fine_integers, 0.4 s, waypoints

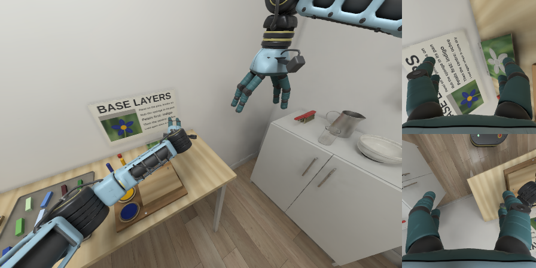R 465 -232 387, 0 0 -100, 0 100 0, 112, tips 19 -66 131, 19 66 131, -19 66 131, -19 -66 131. L 692 42 152, 87 18 -45, -48 18 -86, 112, tips 19 66 131, 19 -66 131, -19 -66 131, -19 66 131. Base. Camera 140 -15 547, 79 -12 -60, -16 -99 0
46500,-23234,38730,0,-31401,-7,11170,1858,-6585,13116,1857,6570,13121,-1857,6570,13121,-1857,-6569,13122,69236,4181,15167,-14326,15499,-6730,11170,1857,6608,13106,1857,-6601,13108,-1857,-6599,13109,-1857,6611,13104,0,0,0

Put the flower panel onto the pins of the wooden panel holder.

46503,-23227,38729,0,-31395,8,11170,1857,-6583,13117,1857,6567,13123,-1857,6567,13122,-1857,-6567,13122,65996,4735,10205,-19374,12982,-6113,11170,1857,6610,13104,1857,-6607,13105,-1857,-6607,13105,-1857,6614,13101,15,30,2
